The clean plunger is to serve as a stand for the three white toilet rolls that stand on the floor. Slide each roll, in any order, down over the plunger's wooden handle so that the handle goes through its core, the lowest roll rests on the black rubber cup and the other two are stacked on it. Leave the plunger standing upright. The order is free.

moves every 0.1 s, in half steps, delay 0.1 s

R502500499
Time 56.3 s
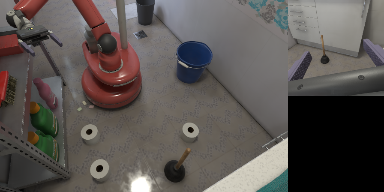C555 R404632398574515434437478425110e404612511

R505502494501502504500
R508506487502504508500
R514514472504506518500
R518522457505510528500
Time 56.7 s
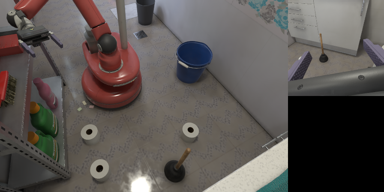C555 R405633396571520433437475426110e407610510

R521530447506512534500
R520536445508514537500
R518540446508514537500
R516544445508512539500
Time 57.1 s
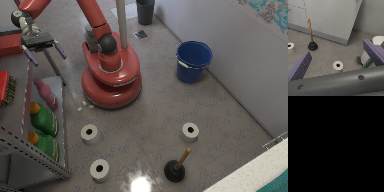C555 R409640385557540428438463431110e416603502

R513548448510510539500
R509550449510510539500
R506554452508508539500
R504558453508506539500
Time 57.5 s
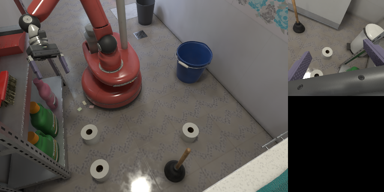C555 R411651374539558428446451432110e425597492

R501560456508504539500
R499564458511504541500
R498566461511502541500
R495570464510502539500
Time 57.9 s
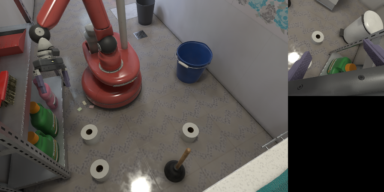C555 R411664365519571432460443429110e434594480

R494572468510500539500
R493574471510498539500
R492578475513496540500
R491580478512496538500
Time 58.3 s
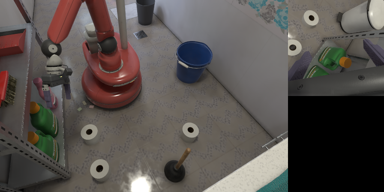C555 R409679359498579438477439424110e445594465

R492584482514494538500
R491588486514492538500
R494594494514488538500
R494596500515488535500
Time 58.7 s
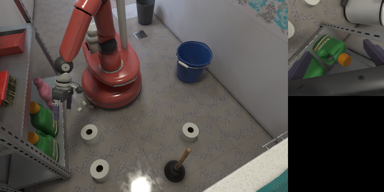C555 R408698356480581445498444417110e455598448

R497600505515486533500
R501604510515484533500
R502608520517484532500
R510610526518482530500
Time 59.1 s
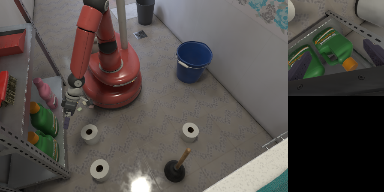C555 R408719358466581452519456412110e452603434

R517610532517480526500
R518608538516478522500
R522606543515478520500
R525604547514480519500
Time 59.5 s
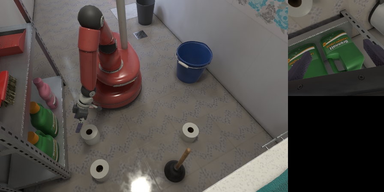C555 R411742365459580456539472412110e449613417

R528602550514480517500
R530600554513480515500
R533598557512480513500
R533596559514480510500e517598429
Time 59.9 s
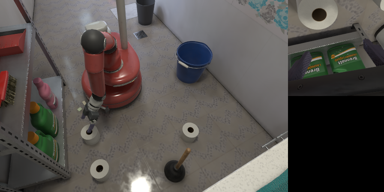C555 R417763376456579457554485417110e452630401

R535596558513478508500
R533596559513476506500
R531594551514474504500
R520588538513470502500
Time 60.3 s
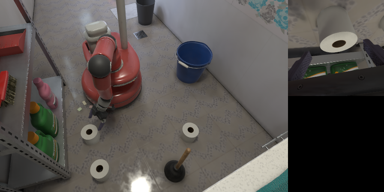C555 R424784388459581458568496427110e456653388

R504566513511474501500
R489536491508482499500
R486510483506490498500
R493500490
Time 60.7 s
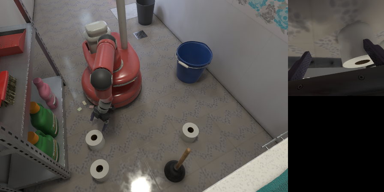C555 R423793388465584458578500437110e454662385

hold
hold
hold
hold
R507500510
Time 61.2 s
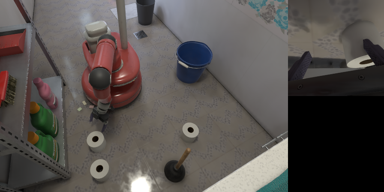C555 R423793387466584458578500437110e454661385

R517500520
R534498527500494500500
R545496521500488500500
R533498485498480501500
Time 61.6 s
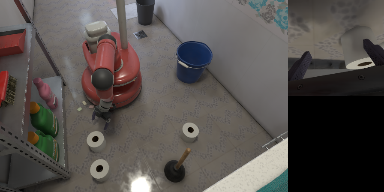C555 R429793392467584457580500440110e459663385

R514498445498472501500
R502498428498468501500
R500496435500470500500
R500498460500478500500
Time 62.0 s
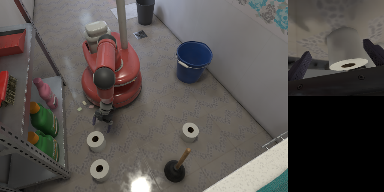C555 R431793380477583450591500458110e458661386

R500500481499486498500
R501502496499492498500
R499500498
hold
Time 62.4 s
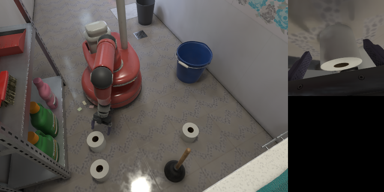C555 R431793377481584449593500465110e456660386

hold
R496502493
R492508482
R488514468
R485518459499500503500
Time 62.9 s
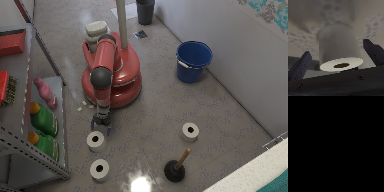C555 R430795374481584449593500464110e455662385

R486516462
R490510470
R493504477
R492502482
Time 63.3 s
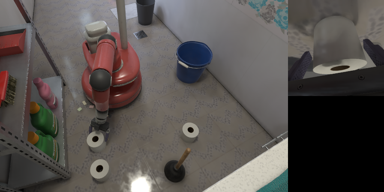C555 R427797367480583448593501464110e454663385

R494500489
hold
hold
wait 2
R500498500500502500496
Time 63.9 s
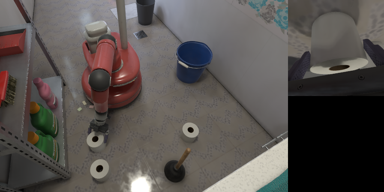C555 R427797366480583448593500464110e453663384

hold
R500500500500500500500
R500500500500498500496
hold
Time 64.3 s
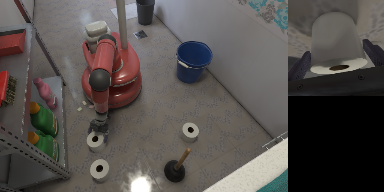C555 R427797365480583448593501464107e453663385

R500498500500500500496
hold
R500498500500500500496
hold
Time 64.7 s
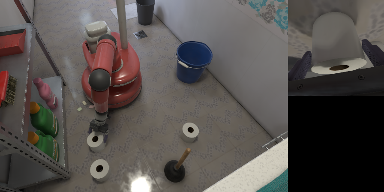C555 R427797365480583449593501464104e453663385

R500498500500500500496
hold
R500498500500500500496
hold
R500498500500500500496
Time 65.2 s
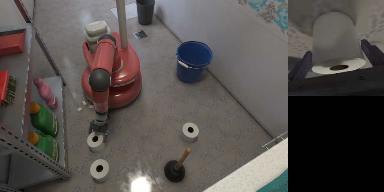C555 R427797365480584449593501464100e453663385

R500496500
R500484500500500500506
R502464499498498501500
R508434491498494501506
R514408483499488498500
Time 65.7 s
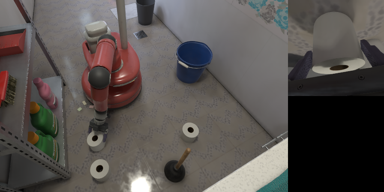C555 R427791365481583448594501466099e454656387

R519394473499484498500
R523392467500484500506
R530396461500484500500
R535398457500484500500
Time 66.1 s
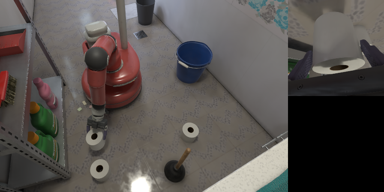C555 R432769358487584447597500477098e453634398

R540400456500482500500
R546402452498482501506
R547404451498484501500
R550406453500484500500
